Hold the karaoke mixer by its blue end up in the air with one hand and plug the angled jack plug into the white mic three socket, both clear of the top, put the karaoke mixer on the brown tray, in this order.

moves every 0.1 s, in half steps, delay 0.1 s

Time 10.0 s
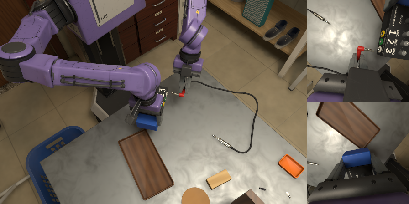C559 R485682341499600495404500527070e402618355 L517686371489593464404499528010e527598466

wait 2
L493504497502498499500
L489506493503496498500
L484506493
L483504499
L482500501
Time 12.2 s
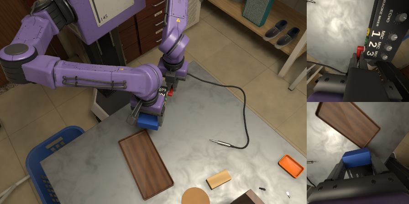C559 R485682341498600496404499529071e404619355 L506684374500600499404500527010e512599455

L477494504525506499500
hold
R511494498
hold
hold
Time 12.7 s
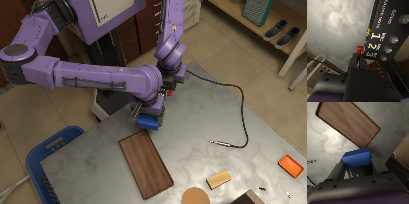C559 R485682341498600496404500528071e403619355 L506683375504599512404500526010e508605449

hold
R506494499501510497500 L489500502500502504500
R503496501502502499500 L497500499499500503500
R501496502502500499500 L504500495
R499496503502498499500 L509500492
L509500492502502503500
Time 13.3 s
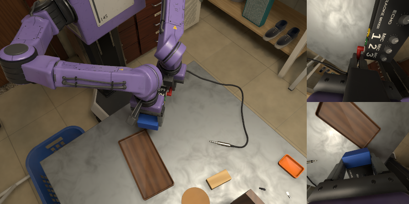C559 R485682341498600496404499528071e403619355 L506683375503599512403500526010e508606449

hold
R498498501 L503500498501500502500
hold
L501498502
hold
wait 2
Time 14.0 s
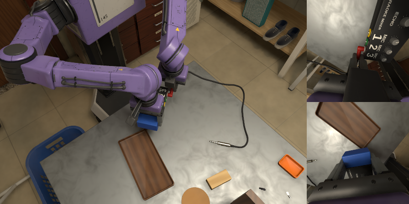C559 R485682341499600496404500527070e403619355 L507683374502599512404499527010e509608448

R498496501 L500498500
R500496500500500500500 L500500500500500500522
hold
hold
L494500501
L494498501500500500505
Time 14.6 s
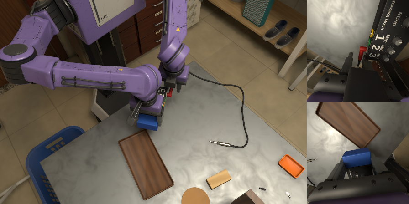C559 R485682341498600496403499526070e403619355 L507683374502599512404499526032e509608448

L493488500
L492476498501502502509
L495452499
R503496498 L495432503499502503514
R502500485497504499500 L504418519
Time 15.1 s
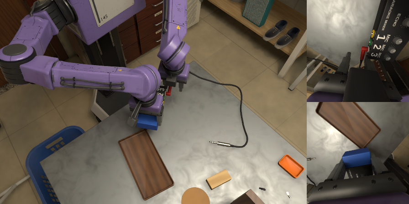C559 R484682341499600498403499523070e402619354 L508679373503599513404500526055e508607448

R501504467497500499500 L511414538499500503513
R495510438500484500500 L533416559
R491514407502470499500 L542422575501500502506
R489520381502462499500 L547426582e541432580
R486524368501456497500 L544430581e538440580
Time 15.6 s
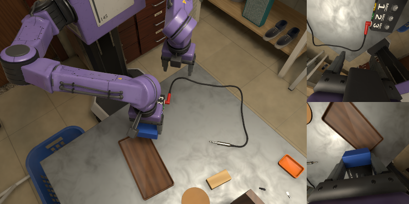C559 R484684331499600497401499516070e404620354 L512664382502599512404499526075e511597456

R488524367501454497500 L537442569e531454568
R491526380499452498500 L529456553
R495530403499450498500 L518474534
R502534429498450497500
R508536451499450498500
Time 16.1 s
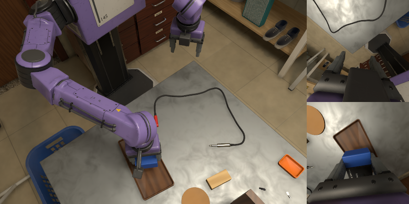C559 R482689308500600497401500485070e411625354 L518655392502599512404498527075e517587469

R510532466499454498500
R511526479501462497500
R508518486502472499500
R505510492502482499500
hold
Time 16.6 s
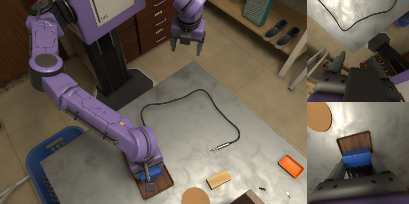C559 R484696301503600497409501459070e417630355 L519654393502599513404498527075e517587469

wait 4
R499496503
hold
R499496505 L499498503
hold
hold
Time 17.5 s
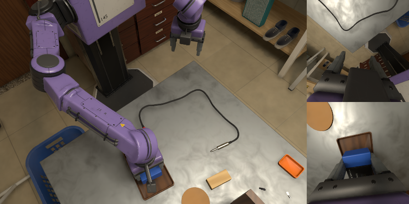C559 R484696301503600497410501457070e417630355 L519654393502599513404498527075e517587469

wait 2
R499506503
R498516501
R498526501
R500530500
R501526502
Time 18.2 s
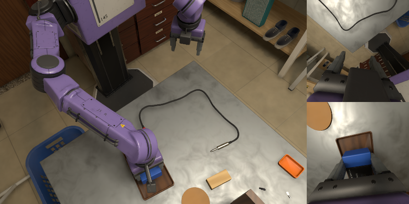C559 R484698301503600497410501457070e417631355 L519654393502599513404498527075e517587469

R501520502
hold
R501510502497500499524
R500508500
hold
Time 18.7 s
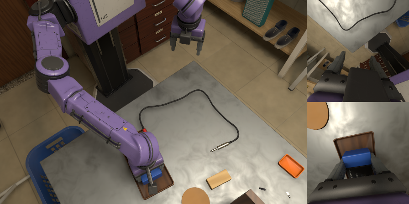C559 R484701302502600498410501457076e419633355 L519654393502599513404498527075e517587469

hold
R500498500
R500488500
R498476501
R498454501
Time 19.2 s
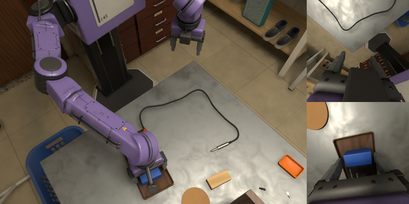C559 R484702302503600497410501457094e418633355 L519654393502599513404498527075e517587469

R495432503
R487414501
R476404503
R463402501
R456406501
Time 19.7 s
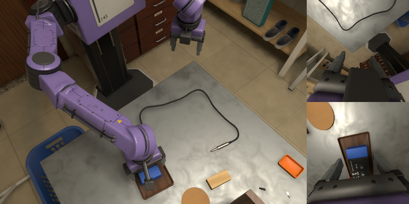C559 R482688302503600496410501457094e413625355 L519654393502599513404498527075e517587469

R458422500
R466442502
R480464502
R489482502
hold
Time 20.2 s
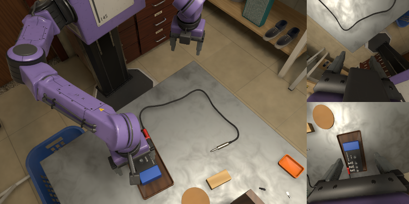C559 R476676302503600496410501457094e407620355 L519654393502599513404498527075e517587469

hold
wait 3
R502500499
R501502497
hold
hold
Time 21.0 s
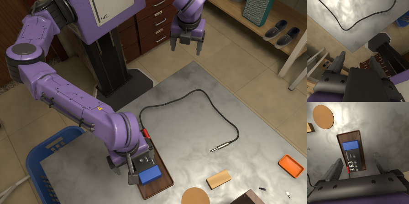C559 R475675302503600497410501457094e407619355 L519654393502599513404498527075e517587469

R500500500
hold
hold
hold
hold
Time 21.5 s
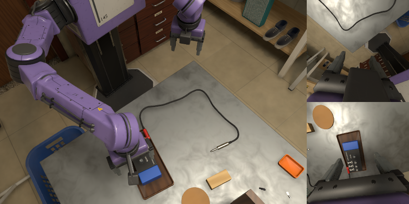C559 R475675302503600497410501457094e407619355 L519654393502599513404498527075e517587469

hold
hold
hold
hold
hold
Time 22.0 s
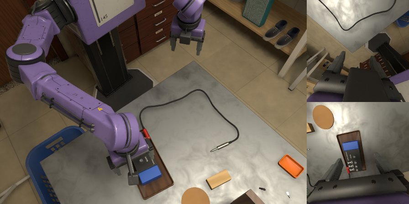C559 R475675302503600497410501457094e407619355 L519654393502599513404498527075e517587469

done
